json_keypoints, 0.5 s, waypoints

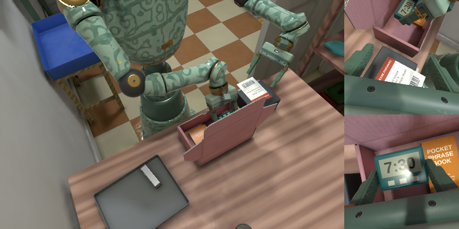R 502 -14 123, 49 -11 -87, -22 -97 0, 79. L 499 169 213, 6 -72 -70, -100 -8 0, 94. Base. Camera 766 -427 930, -45 28 -85, 65 76 -9
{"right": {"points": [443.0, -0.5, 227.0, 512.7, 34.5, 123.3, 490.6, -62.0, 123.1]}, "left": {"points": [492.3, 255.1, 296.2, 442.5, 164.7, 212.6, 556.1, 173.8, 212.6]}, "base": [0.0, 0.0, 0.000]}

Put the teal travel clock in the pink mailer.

{"right": {"points": [455.8, 4.7, 186.0, 524.4, 37.1, 82.1, 504.1, -53.8, 82.1]}, "left": {"points": [492.4, 255.8, 295.9, 442.5, 165.3, 212.4, 556.2, 174.4, 212.4]}, "base": [0.1, 0.0, 0.000]}
